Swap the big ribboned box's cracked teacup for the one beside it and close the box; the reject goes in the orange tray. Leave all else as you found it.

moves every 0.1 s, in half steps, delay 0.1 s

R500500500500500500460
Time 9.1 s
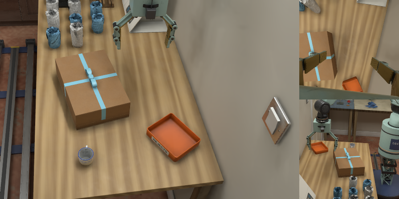C548 R520723514500600500598500517176e459560449

R493500497500500500460
R482504491500498500460
R465506480500494500460
R447510470500492500460
R429514461500490500460
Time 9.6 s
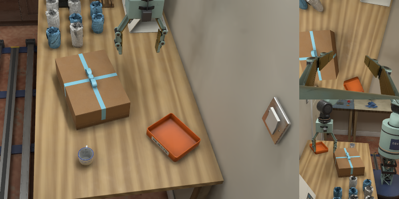C548 R515724511500600500598500520126e457558448

R418516456500490500460
R415516453499490502460
R415516453497488501460
R415518453497488503471
R414518452499488504500
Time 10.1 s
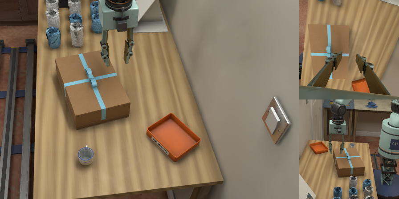C548 R493728499502600501595498530054e448549445

R419516455499490504500
R426514459499490504500
R442510468497492503500
R462508476497494503500
R478506489
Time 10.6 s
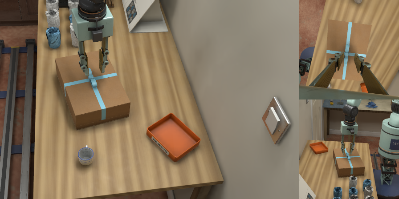C548 R475732489501600501593498538046e440544443

hold
R498500499
hold
R500500500500500500484
R500506500
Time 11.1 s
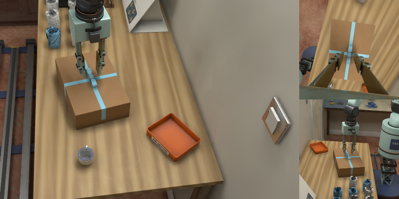C548 R473732488500600500592500539046e439544444

R500512500
R502524501
R500530500
R500530500
R500524500
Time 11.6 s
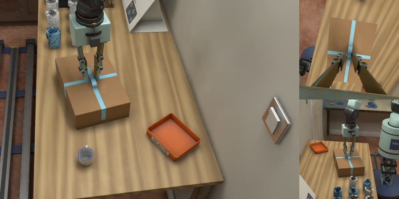C548 R473738488500600500592500538030e441546446

R500514500
R500506500
hold
R500500500500500500481
hold
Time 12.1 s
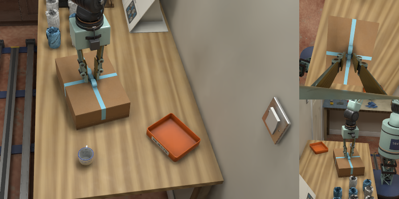C548 R473740488500600500592500538030e442549448

hold
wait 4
R500500500500500500490
hold
hold
hold
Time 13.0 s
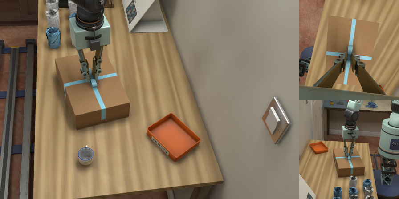C548 R473740488500600500592500538017e443549448

hold
R500486500
R500470500
R500444500
R504426501
R520418508
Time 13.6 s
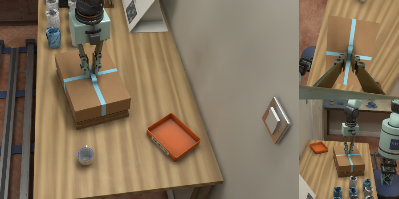C548 R473732488501600500592499538017e440545445

R544428520
R572460531
R588486538
R599502542
R597502543
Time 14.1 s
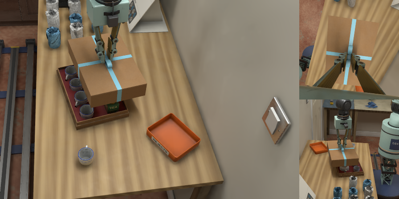C548 R488720495499600499592502539017e441541439

R598500541
R598502541
R598502541
R595504542
R588522538
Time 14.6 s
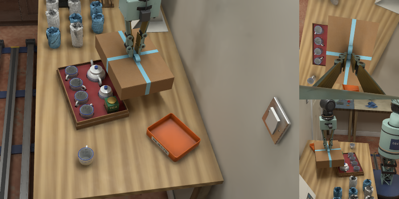C548 R514720506498600499592502539017e455553444

R576548531
R548576521
R520592510
R504588501
R500574500
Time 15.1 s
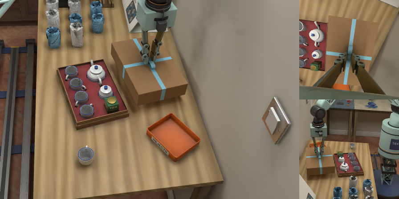C548 R527736512499600499592501539017e467569451

R498552499
R498532499
R498514499
hold
hold
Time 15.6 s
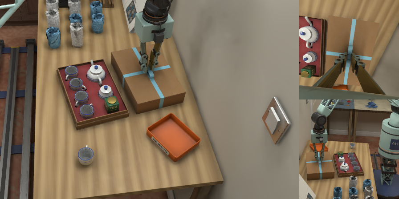C548 R527746512500600500592500539017e470575454

hold
R500500500500500500511
hold
hold
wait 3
R500494500500500500528
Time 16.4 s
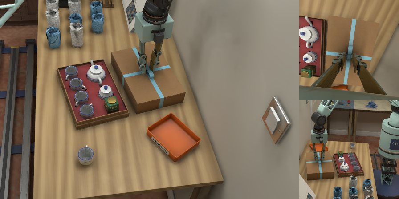C548 R527746512500600500592500538028e470575455

R500480500
R489466496
R470460490
R442468483
R416484477
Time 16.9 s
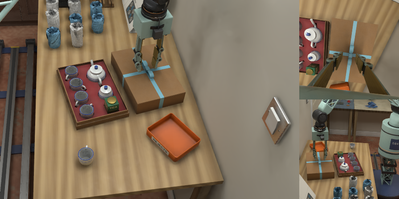C548 R524740511501600500592499538057e467570452

R401496473
R398500470
R398498470
R398500470
R397500472
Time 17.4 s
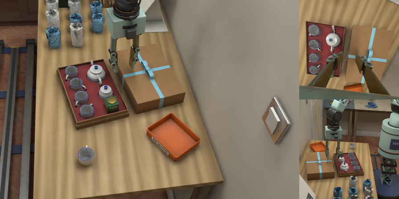C548 R500738504502600501592498538057e454558451

R399500472
R397500472
R398500470
R402502471
R409504474
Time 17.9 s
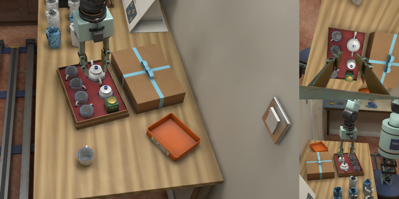C548 R473738496502600501592498538057e440549451

R430512481
R461522489
R486522497
R496512499
hold
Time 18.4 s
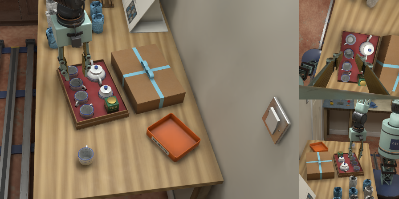C548 R458742492501600500592499538057e433548453

hold
hold
R500510500
R500520500
R502534501
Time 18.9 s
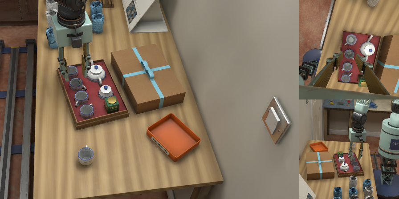C548 R458742491500600500592500538057e434549454

R500538500
R500538500
R500530500
R500522500
R500518500
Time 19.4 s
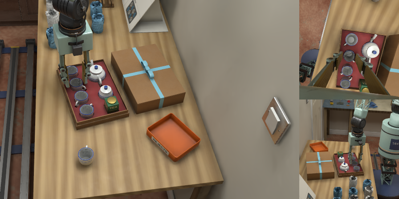C548 R458751491500600500592500538057e438555460

R500510500
hold
hold
R500500500500500500488
hold
hold
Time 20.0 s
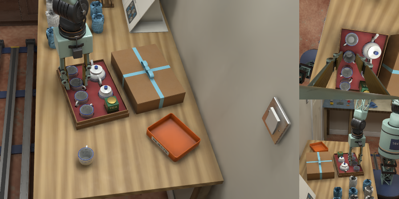C548 R458754492500600500592500538057e439557461

hold
hold
hold
R500500500500500500493
hold
R500500500500500500504
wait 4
R500484500
R500466500
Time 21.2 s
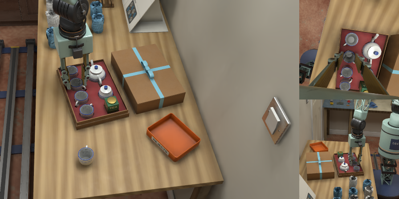C548 R458754492500600500592500538049e439557461

R501440498
R506424496
R528418483
R552424471499504502500
R577452458499506502500
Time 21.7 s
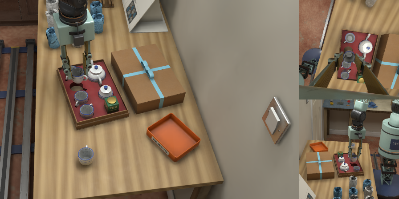C548 R461736489501600500592499538049e434546450

R591478450499506502500
R599498447498506499500
R598502443497508497500
R600502445498508495500
R600500445498508495500
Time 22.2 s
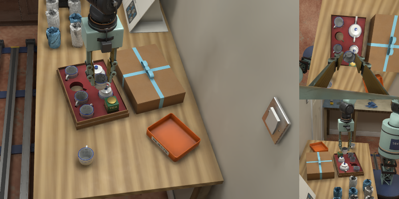C548 R485732476499600501595501533049e447543436

R598500444499506497500
R598502444499506497500
R600502445497506497500
R600502445497508497500
R600500445498508495500
